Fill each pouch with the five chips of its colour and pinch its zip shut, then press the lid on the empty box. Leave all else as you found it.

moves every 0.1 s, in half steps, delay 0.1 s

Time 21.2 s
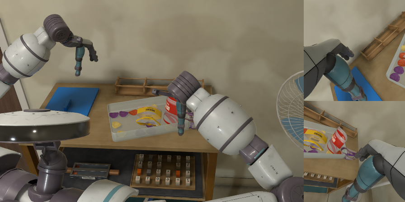C535 R521687486500600500538500592119t521486652i530630654m506630655e582678381 L415668568500600500461500408119t522514652i530370654m506370654e315676507

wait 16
Li499500500m500504500
Li497500500m500529496
Li494500499m501562475
Li493500499m502562452
Lm502539449
Lm502515469
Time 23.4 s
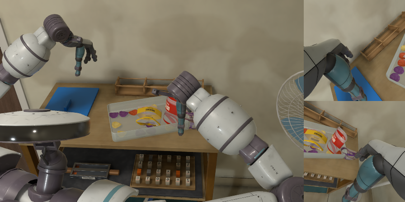C535 R521687486500600500538500592119t521486652i530630654m506630655e582678381 L415668568500600500461500408093t522514652i524371653m507431628e315676507

Lm501504489
Lm500502493
hold
hold
hold
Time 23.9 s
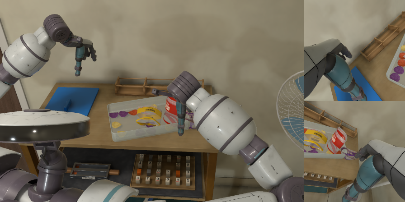C535 R521687486500600500538500592119t521486652i530630654m506630655e582678381 L415668568500600500461500408086t522514652i522371653m508445594e315676507

hold
L522502493500504500500t500498501i500509502
L546506487500508500500t500495501i500513502
L560508484500510502500t500492501i500514501
L558508483500510502500t500489501i500511500
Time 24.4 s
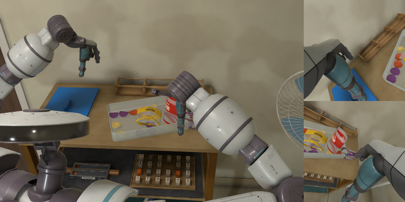C535 R521687486500600500538500592119t521486652i530630654m506630655e582678381 L421669566500600500457500410077t522511652i522382655m508446593e318677509

L555506485498510500500t500488501i500510500
L553506484498510500500i500510500
L556506483500510500500t500495498i500511500e536496513
L556506483500510500500t500494499i500511500
L556506483500510500500t500492500i500511500
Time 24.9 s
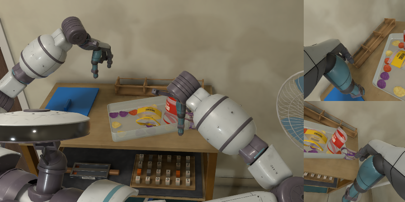C535 R521687486500600500538500592119t521486652i530630654m506630655e582678381 L436671562499600499449499414054t522496653i522399654m508446593e328677513

L555508485500510502500t499490500i500510500
L557508485498510501500t500489500i501510500
L555506485498510500500t500489500i501511500
L555506485500508500500t500489500i500504500
L556506483500508500500t500489500i500504500e541496508
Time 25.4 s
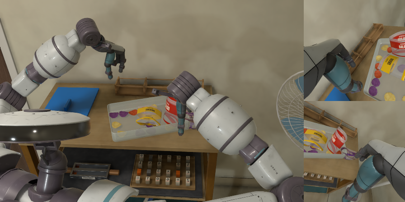C535 R521687486500600500538500592119t521486652i530630654m506630655e582678381 L451673557498600498441498419030t522481653i523415655m508446593e340678516

L556506483500510500500t500489500i500503500e537494507
L553506484500510500500t500490500
L555508485498510500500t500495499i501507499m500500499
L555506485498510500500t500501500i500501500m501500500
L556506483500512500500t500499500m500500501
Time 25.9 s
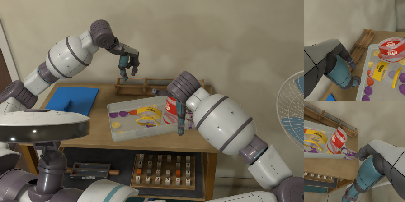C535 R521687486500600500538500592119t521486652i530630654m506630655e582678381 L466674553497600497434496425014t522467653i523421654m508446592e351677518

L556506483500514500500t500495499i500503499m500499500
L553510484500516500500t501485497i502514497m500500497
L553512486498516500500t500499500i500498500m500500501
L553516486498512500500t500498500i500500501m500501500e539500501
L553518484500506500500t499506502i498491502m500500502
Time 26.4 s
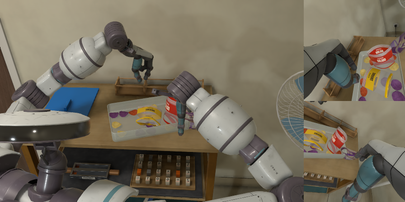C535 R521687486500600500538500592119t521486652i530630654m506630655e582678381 L483677548496600497424495435007t522462652i524423654m509446592e365678519

L551520484500504500500i499496501
L551522484
L549526485500504500500
L546530487i500499500
L546532487500504500500
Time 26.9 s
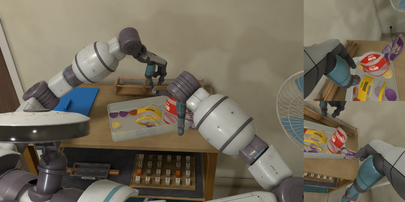C535 R521687486500600500538500592119t521486652i530630654m506630655e582678381 L495683544496600497422495437012t521465653i523419655m509446593e374679519

L545532486
L545534486500504500500e526510496
L540532489500506500500
L522520493
hold
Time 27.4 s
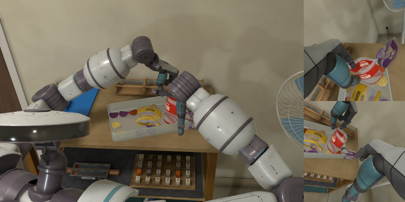C535 R521687486500600500538500592119t521486652i530630654m506630655e582678381 L507692541495600496420494440013t521465653i523419655m509446593e383683518

L500500500
hold
hold
hold
hold
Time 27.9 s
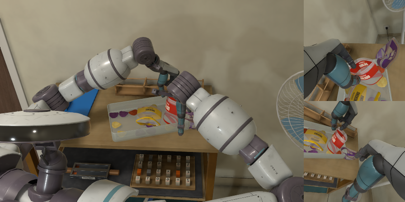C535 R521687486500600500538500592119t521486652i530630654m506630655e582678381 L507692541495600497420494440013t521465653i523419655m509446593e383683518

hold
hold
hold
hold
hold
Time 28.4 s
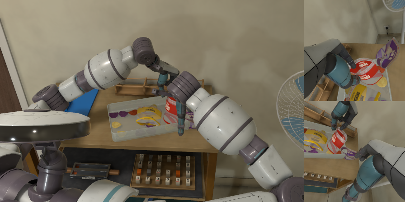C535 R521687486500600500538500592119t521486652i530630654m506630655e582678381 L507692541495600497420494440013t521465653i523419655m509446593e383683518

hold
hold
hold
hold
hold
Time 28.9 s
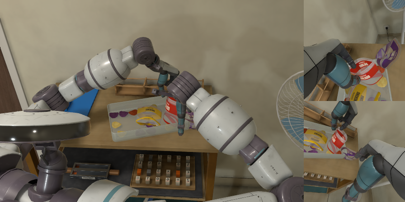C535 R521687486500600500538500592119t521486652i530630654m506630655e582678381 L507692541495600497420494440013t521465653i523419655m509446593e383683518

hold
hold
hold
hold
hold
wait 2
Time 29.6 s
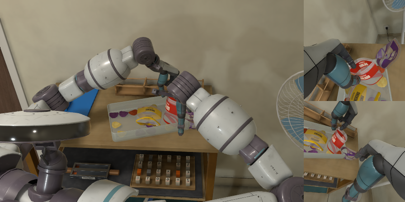C535 R521687486500600500538500592119t521486652i530630654m506630655e582678381 L507692541495600497420494440013t521465653i523419655m509446593e383683518

hold
hold
hold
hold
hold
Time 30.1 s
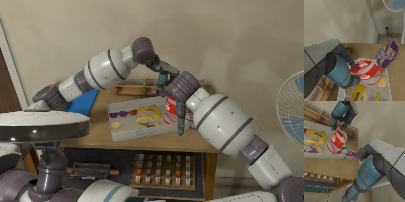C535 R521687486500600500538500592119t521486652i530630654m506630655e582678381 L507692541495600497420494440013t521465653i523419655m509446593e383683518

hold
L500504500
L499524496500498500500
L498544493500496500500
L495550495500496500500
L495542495
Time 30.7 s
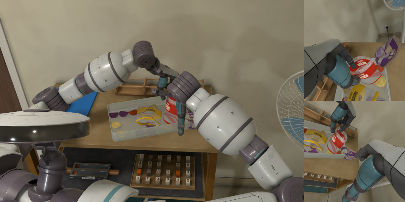C535 R521687486500600500538500592119t521486652i530630654m506630655e582678381 L506696540495600497421494439013t521465653i523419655m509446593e382686518

L497524497
hold
hold
hold
hold
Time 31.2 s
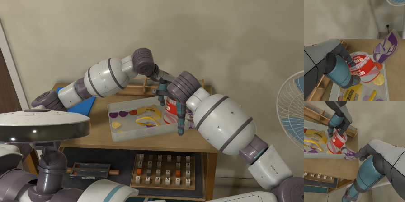C535 R521687486500600500538500592119t521486652i530630654m506630655e582678381 L506702540496600497421494438013t521465653i523419655m509446593e381689517

hold
hold
hold
Lt500499500i500501500
Lt500495500i500504500
Lt500494500i500505500
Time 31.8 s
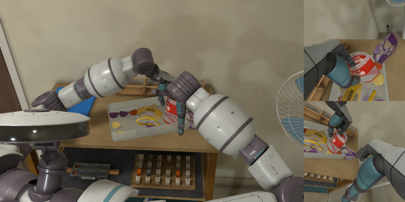C535 R521687486500600500538500592119t521486652i530630654m506630655e582678381 L506702540496600496421494438012t521465653i523419655m509446593e381689517

Lt500494500i500505500
Lt500495500i500505500
Lt500495500i500505500
Lt500495500i501506500
Lt500495500i501506500
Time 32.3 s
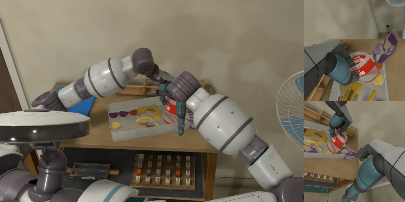C535 R521687486500600500538500592119t521486652i530630654m506630655e582678381 L506702540496600496421494438000t521456654i524427655m509446593e381689517

Lt500495500i501506500
Lt500495500i501506500
Lt500495500i501506499
L500492500t500493499i501507498
L500480500m500500499
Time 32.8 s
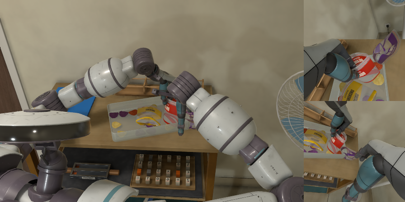C535 R521687486500600500538500592119t521486652i530630654m506630655e582678381 L506702540495600496421494438000t521453655i525433656m509446593e381689517

L500464500t501488497i501510497m500500496
L500450500t501488496
L500438500m500500496e510460502
L500434500m500500496e510456502
L500436500m500500496e512460501
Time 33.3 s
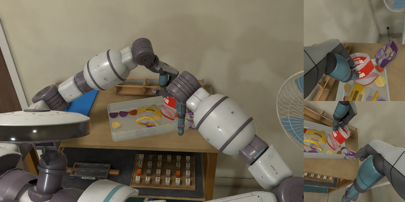C535 R521687486500600500538500592119t521486652i530630654m506630655e582678381 L506690540496600496421494438000t520453655i525434656m509446588e383683518

L500442500m500500496e510464500
L502458500m500500496
L500482500m500500496
Lm500499497
hold
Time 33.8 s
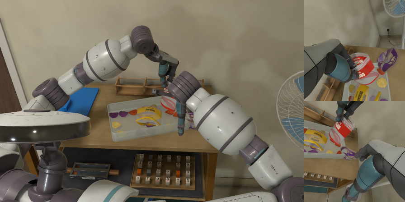C535 R521687486500600500538500592119t521486652i530630654m506630655e582678381 L506679539495600496421494438000t520453655i525434655m509445582e385675518

hold
hold
hold
hold
hold
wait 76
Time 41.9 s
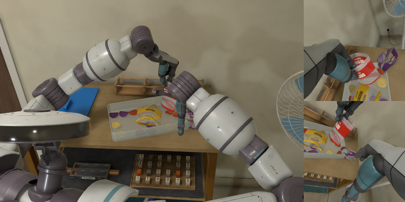C535 R521687486500600500538500592119t521486652i530630654m506630655e582678381 L506679540495600496421494438000t518454654i525435655m509444581e385675518

hold
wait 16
L495500536500488500500
L489502571500476500500
L486502583500470500500
L488504573502466499500
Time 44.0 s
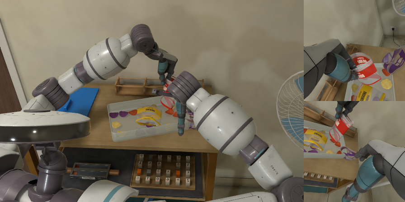C535 R521687485500600500538500592119t521486652i530630654m506630655e582678381 L505679547496600496427494432000t518454654i525435655m509444581e385674518

L492502560502464499500
L492500550502462500500
L491498555502462500500
L490500566502462500500e517476496
L490502574502462500500
